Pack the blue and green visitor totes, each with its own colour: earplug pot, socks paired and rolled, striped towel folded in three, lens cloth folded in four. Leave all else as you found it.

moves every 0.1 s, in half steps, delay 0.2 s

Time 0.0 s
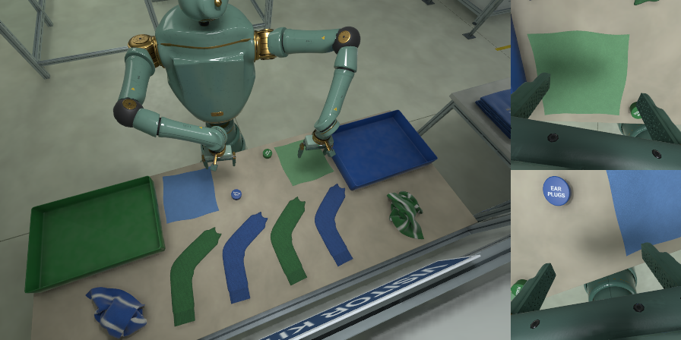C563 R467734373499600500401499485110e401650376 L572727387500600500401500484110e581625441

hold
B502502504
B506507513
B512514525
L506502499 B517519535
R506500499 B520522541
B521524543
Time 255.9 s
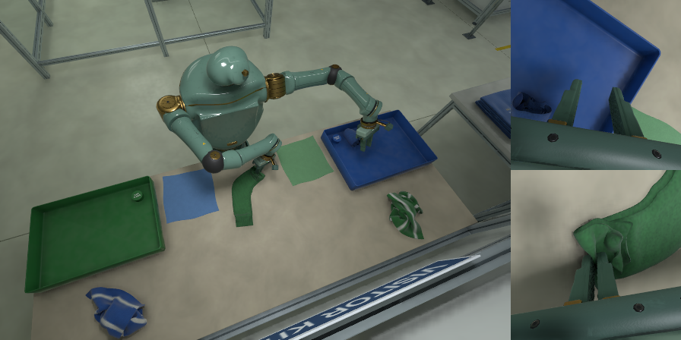C563 R512772385476595480427469439006e464701360 L641733401527591467423500436036e602698487

R496492499507500490500
R495486496512500484500
R495482496516500479500
R492480494520500477500
R490480493520500477500
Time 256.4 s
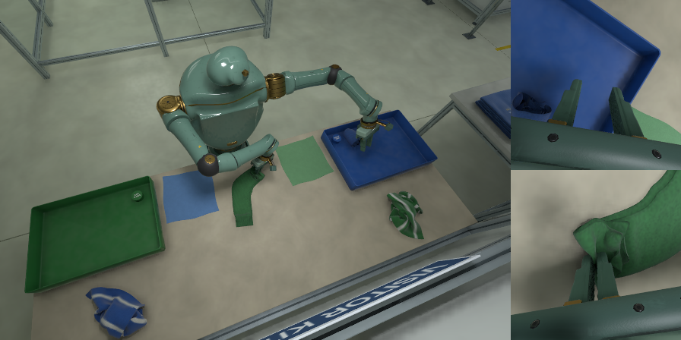C563 R511770385484598486425479437006e460701357 L641733401527591467423500436036e602698487

R490482493520500477500
R490484493521500476500e430538474
R489484491521500476500e427544477
R487486490521500476500
R487486490520500477500
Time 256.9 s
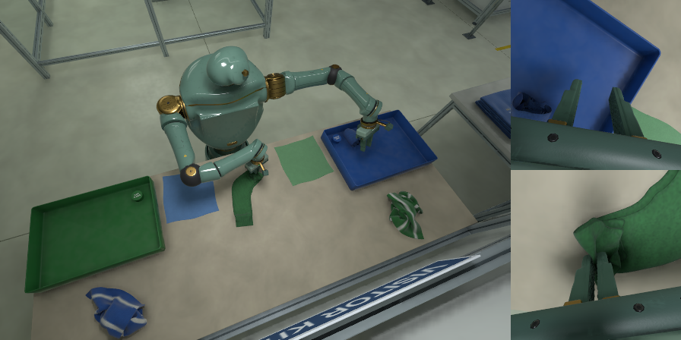C563 R509765383505600504424507435006e443707348 L641733401527591467423500436036e602698487

R486488489520500477500
R484492488520500477500
R481494485521500476500
R481496485519500475500
R481498485518500476500
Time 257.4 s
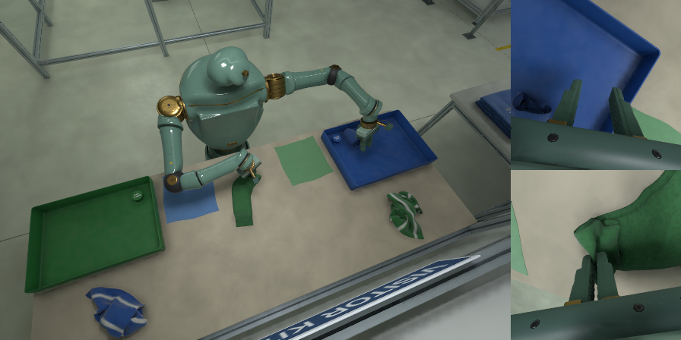C563 R505762380526594522428534439006e425718345 L641733401527591467423500436036e602698486

R481500485519500479500
R483502487517500481500
R484506488515500484500
R484510488514500485500
R486512489513500487500
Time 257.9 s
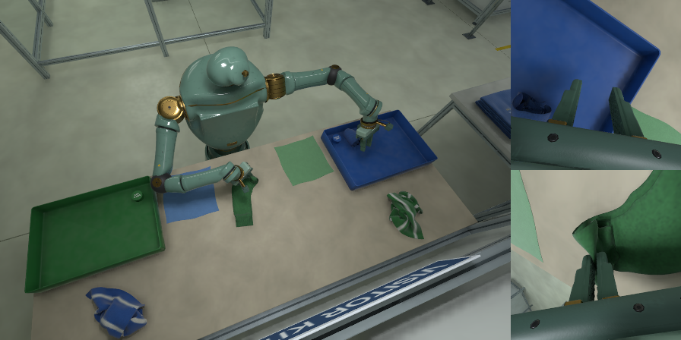C563 R501762376543583537437556446006e407728349 L641733401527591467423500436036e602698486

R486512489511502486500
R486514489510502487500
R486514489509500489500
R487514490506500492500
R489516491
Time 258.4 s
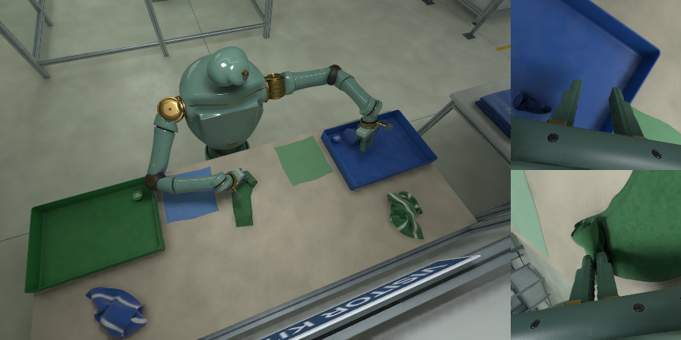C563 R497765373552573544444568453005e398735354 L641733401527591467423500436036e602698486

R492514497
R494508498
hold
hold
R500500500
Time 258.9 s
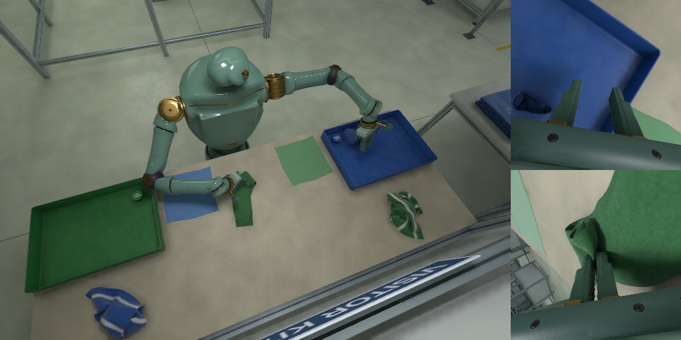C563 R495768371554571545446571454005e394737356 L641733401527591467423500436036e602698486

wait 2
R499500502500500500514
hold
R500500500500500500490
hold
R500498500500500500497
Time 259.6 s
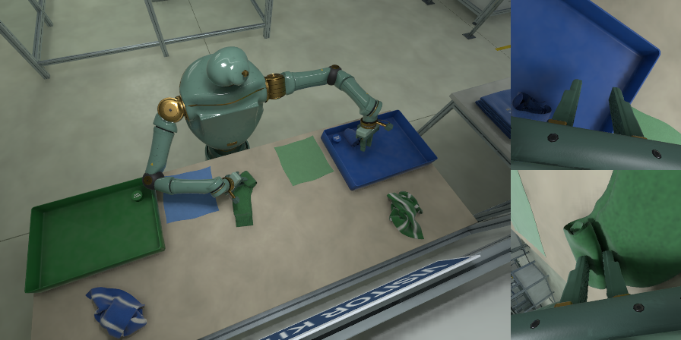C563 R495769371554571545446571454019e394737356 L641733401527591467423500436036e602698486

hold
R499498502500500500508
hold
R499500502500500500503
hold
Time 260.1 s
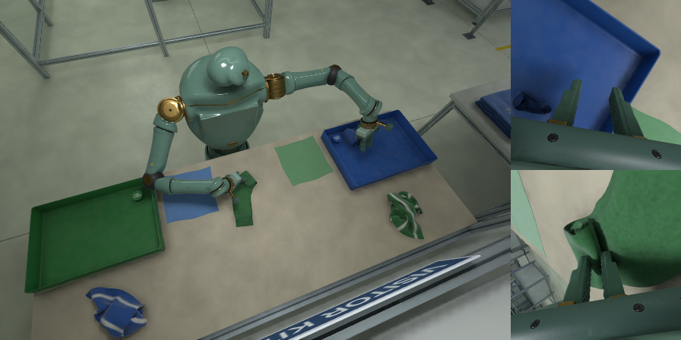C563 R495768371554571545446571454015e394737356 L641733401527591467423500436036e602698486

hold
R497496498
R494492495
R487488490
R484486488500500500505
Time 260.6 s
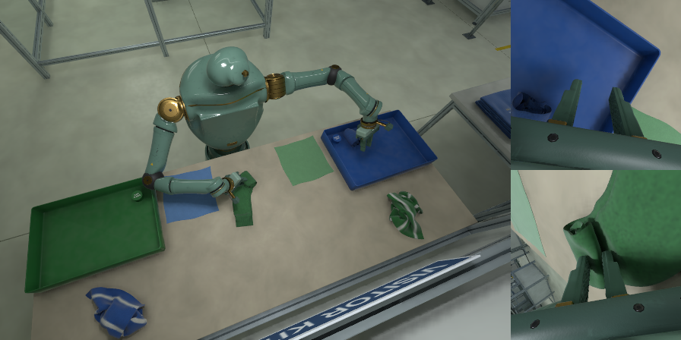C563 R494768371554571545446571454018e394737356 L641733401527591467423500436036e602698486

R484484488499500502500
R489482491495500506500
R497482498489498514500
R506482505483498519506
R510482510479500524500
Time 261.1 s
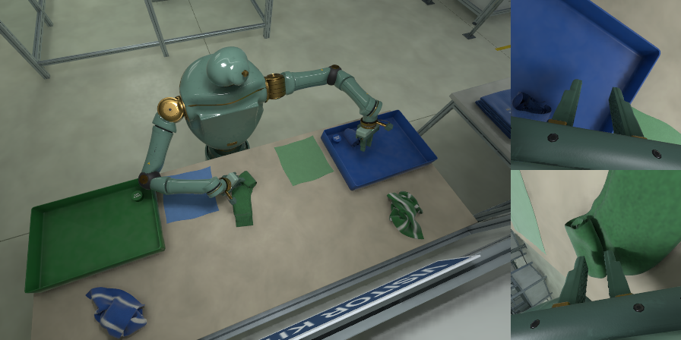C563 R491764368552574544444568453023e391734355 L641733401527591467423500436036e602698486

R510480510478500526504
R510480510476500527500
R511480509476500527505e564450473
R510480510476500527500
R508478509479500527500
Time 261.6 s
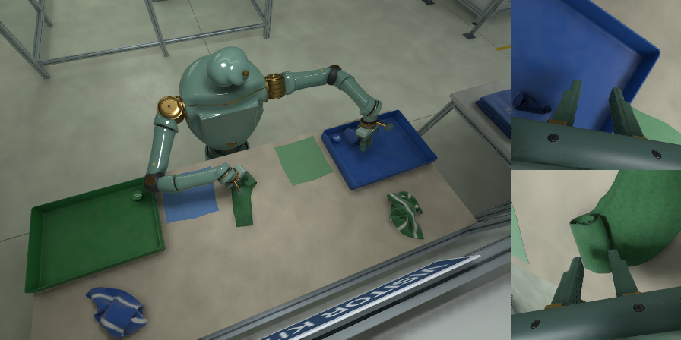C563 R494760370534590528431544442038e403723347 L641733401527591467423500436036e602698486

R507480508482500524500
R505484506484500518500
R504490505489500511500
R500494503495500506505
hold
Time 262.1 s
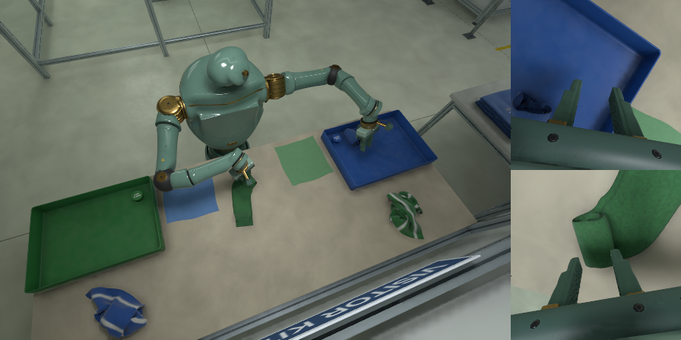C563 R496755372515598512425519437038e418709343 L641733401527591467423500436036e602698486

hold
R500500500501498498497
hold
R500500500500500500500
hold
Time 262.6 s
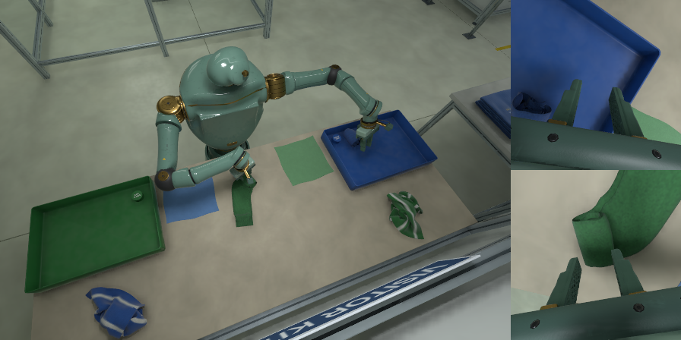C563 R496755372513598511425518436040e420707343 L641733401527591467423500436036e602698486

hold
R502502504496500505500
R507506508491500511500
R513510513485500516500
R516512515481500521500
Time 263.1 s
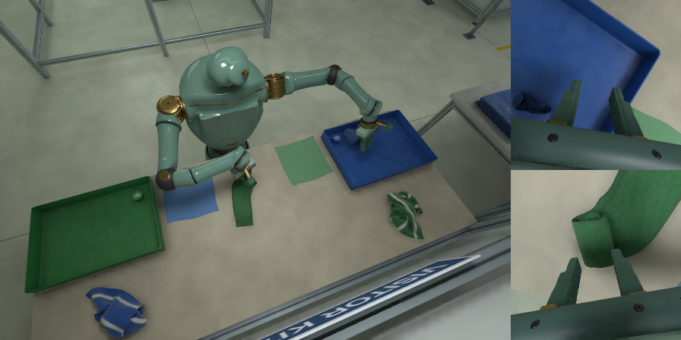C563 R496756372511599510425515436040e421706343 L641733401527591467423500436036e602698486

R516512515479500524500
R516512515478500526500e583466523
R516512515478500526500
R516512515479500524500
R513516513480500523500
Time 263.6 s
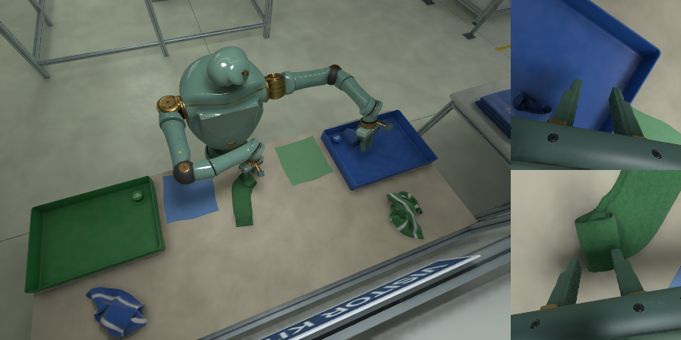C563 R500759376491599492424488436040e440698346 L641733401527591467423500436036e602698486

R508520509483500519500
R502524504486500515500
R497528500490500513500
R494528498493498510500
R495526496494498508500
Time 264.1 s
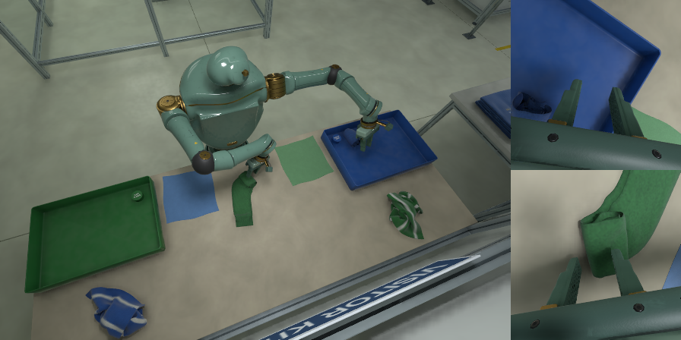C563 R503764378473594477428465440040e457693355 L641733401527591467423500436036e602698486

R495522496
R497516498
R496512499e495516496
R497508500
hold
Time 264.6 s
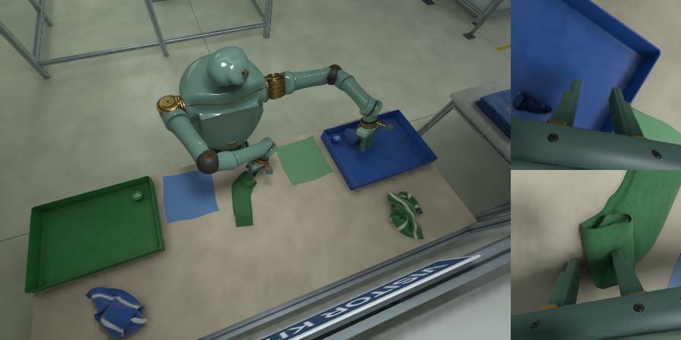C563 R502770377469591474431459441040e460696357 L641733401527591467423500436036e602698486

hold
R498502499501502498494
hold
R497502498502500497494
hold
R497500500502500497495
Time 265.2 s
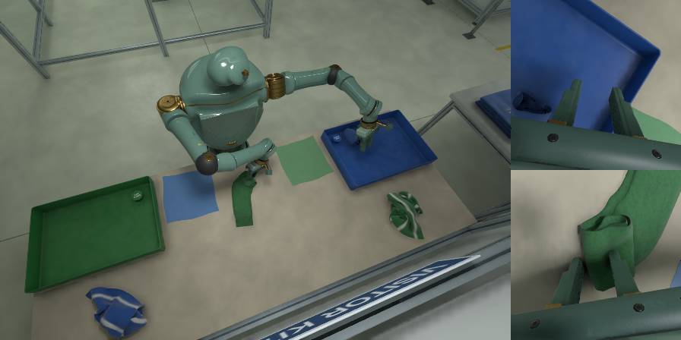C563 R502771376469592474430460441034e459698356 L641733401527591467423500436036e602698486

R497500500502500497500
R498500499504500495495
hold
R497500500502500497495
R497502500502500497500
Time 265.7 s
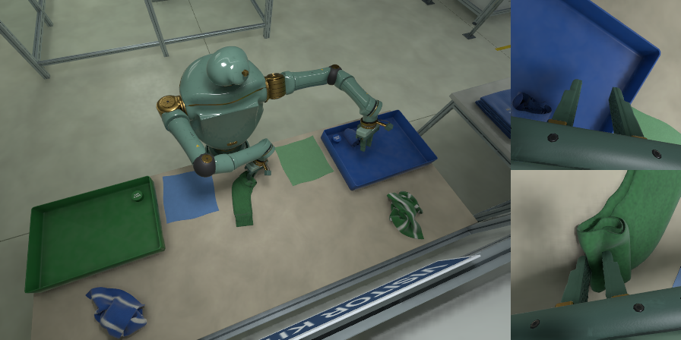C563 R501771376472593476429463440018e457698354 L641733401527591467423500436036e602698486

R498502499502500497496
hold
R499500502500500500497
hold
hold
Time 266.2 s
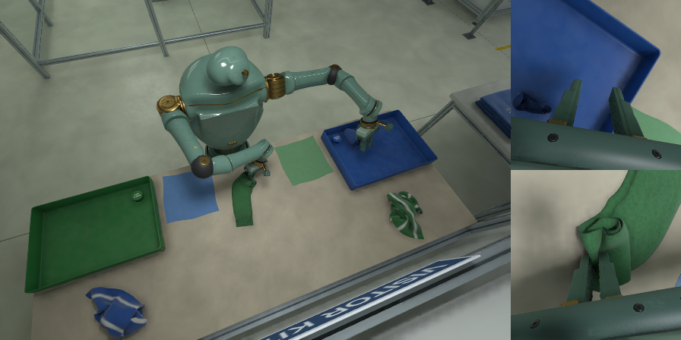C563 R501771376474594478428466439010e455699353 L641733401527591467423500436036e602698486

R498502499500500500497
hold
hold
R499500502500500500504
hold
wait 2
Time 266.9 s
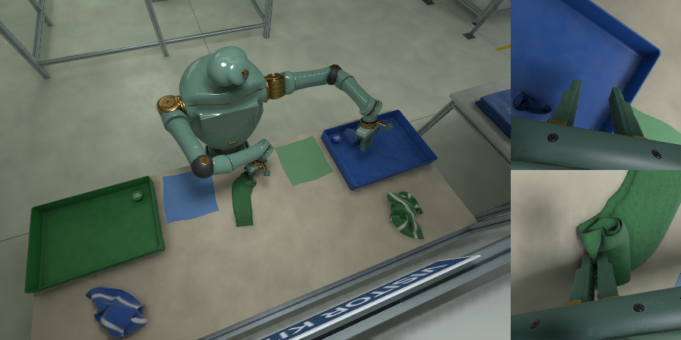C563 R501771376474594478429466439006e455699354 L641733401527591467423500436036e602698486

hold
R498496499504500495500
R497492498507498490500
R495484494514492485500
R493478492519490482500
R495476491520488480500
R493478490520486480500
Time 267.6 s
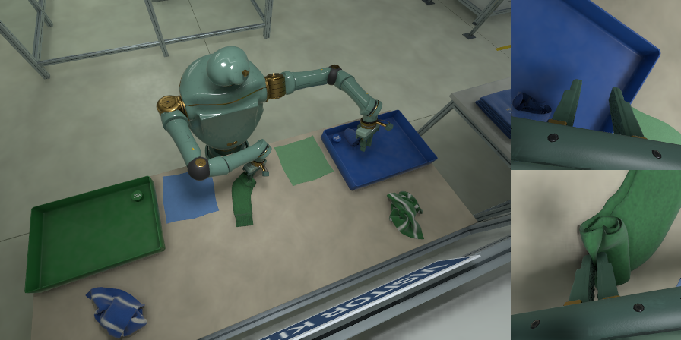C563 R501769376480596482429473435006e450700351 L641733401527591467423500436036e602698486

R493478487520484480500e432534480
R491480485522482481500
R491482483521482483500
R491482483521482483500
R491484483519480485500
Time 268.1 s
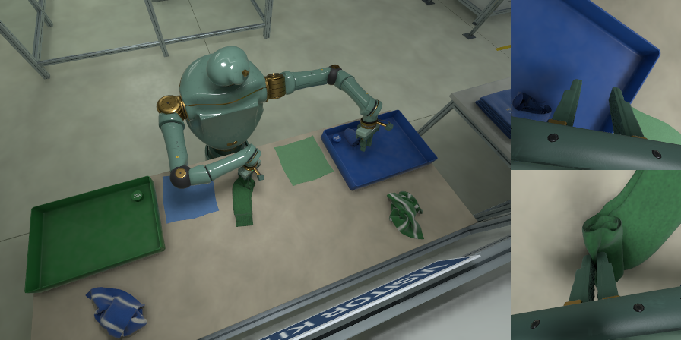C563 R499764372499600499435499424006e433706345 L641733401527591467423500436036e602698487

R489488481520478487500
R489492479519476489500
R490494477517474491500
R490496477518472493500
R490498477518472493500
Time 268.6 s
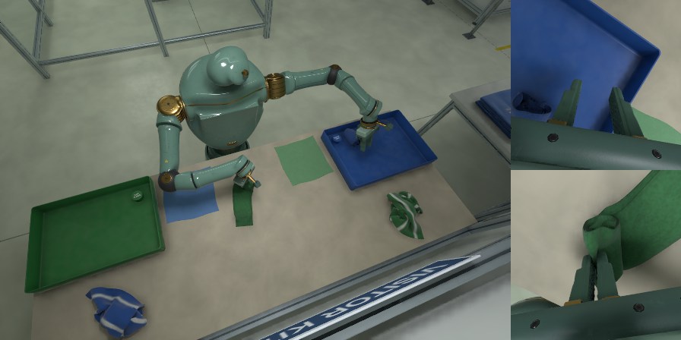C563 R496760367509598518452520415006e421713344 L641733401527591467423500436036e602698487

R490498477516474492500
R490498477516474492500
R491502478516476495500
R493506480517476498500
R492510481517476498500
